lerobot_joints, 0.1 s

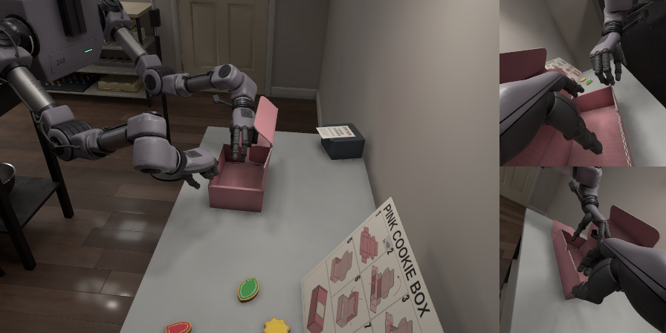R joints 48 12 69 61 -96 -59, 653 -206 895, 8 29 -95, 32 90 30, 28, tips 15 25 124, 22 68 125, 5 69 125, -11 40 66, -27 38 59. L joints 52 -17 58 39 -73 -42, 688 -68 907, 5 -44 -90, -53 75 -40, 96, tips 15 10 124, 26 -104 125, 5 -104 125, -11 -40 66, -27 -38 60. Torso joints 438. Base. Camera 1083 -940 1506, -31 77 -56, 92 38 2
{"right_j1.pos": 48.3, "right_j2.pos": 11.7, "right_j3.pos": 68.6, "right_j4.pos": 61.2, "right_j5.pos": -95.6, "right_j6.pos": -58.8, "right_grip.pos": 29, "right_thumb_x.pos": 15.0, "right_thumb_y.pos": 25.5, "right_thumb_z.pos": 124.3, "right_index_x.pos": 22.3, "right_index_y.pos": 67.9, "right_index_z.pos": 125.3, "right_middle_x.pos": 5.0, "right_middle_y.pos": 68.8, "right_middle_z.pos": 125.3, "right_ring_x.pos": -11.3, "right_ring_y.pos": 39.9, "right_ring_z.pos": 66.3, "right_little_x.pos": -27.1, "right_little_y.pos": 37.7, "right_little_z.pos": 59.2, "left_j1.pos": 51.7, "left_j2.pos": -17.1, "left_j3.pos": 58.1, "left_j4.pos": 38.5, "left_j5.pos": -73.1, "left_j6.pos": -41.6, "left_grip.pos": 100, "left_thumb_x.pos": 14.8, "left_thumb_y.pos": 10.3, "left_thumb_z.pos": 123.6, "left_index_x.pos": 25.8, "left_index_y.pos": -104.0, "left_index_z.pos": 124.9, "left_middle_x.pos": 5.0, "left_middle_y.pos": -104.3, "left_middle_z.pos": 125.3, "left_ring_x.pos": -11.3, "left_ring_y.pos": -40.0, "left_ring_z.pos": 65.8, "left_little_x.pos": -27.1, "left_little_y.pos": -37.7, "left_little_z.pos": 59.7, "t1.pos": 437.9, "forward.pos": 0.0, "left.pos": 0.0, "turn_left.pos": 0.0}

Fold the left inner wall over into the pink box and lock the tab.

{"right_j1.pos": 48.2, "right_j2.pos": 9.6, "right_j3.pos": 70.3, "right_j4.pos": 56.9, "right_j5.pos": -95.1, "right_j6.pos": -55.5, "right_grip.pos": 30, "right_thumb_x.pos": 15.1, "right_thumb_y.pos": 25.3, "right_thumb_z.pos": 124.3, "right_index_x.pos": 22.5, "right_index_y.pos": 68.0, "right_index_z.pos": 125.4, "right_middle_x.pos": 5.0, "right_middle_y.pos": 69.4, "right_middle_z.pos": 124.8, "right_ring_x.pos": -11.1, "right_ring_y.pos": 40.2, "right_ring_z.pos": 66.8, "right_little_x.pos": -26.6, "right_little_y.pos": 37.6, "right_little_z.pos": 58.6, "left_j1.pos": 49.9, "left_j2.pos": -14.8, "left_j3.pos": 62.2, "left_j4.pos": 41.1, "left_j5.pos": -76.0, "left_j6.pos": -42.6, "left_grip.pos": 100, "left_thumb_x.pos": 14.8, "left_thumb_y.pos": 7.3, "left_thumb_z.pos": 124.6, "left_index_x.pos": 25.8, "left_index_y.pos": -103.1, "left_index_z.pos": 124.9, "left_middle_x.pos": 5.0, "left_middle_y.pos": -103.2, "left_middle_z.pos": 125.3, "left_ring_x.pos": -11.3, "left_ring_y.pos": -40.0, "left_ring_z.pos": 65.9, "left_little_x.pos": -27.1, "left_little_y.pos": -37.7, "left_little_z.pos": 59.8, "t1.pos": 437.8, "forward.pos": 0.1, "left.pos": 0.0, "turn_left.pos": 0.0}
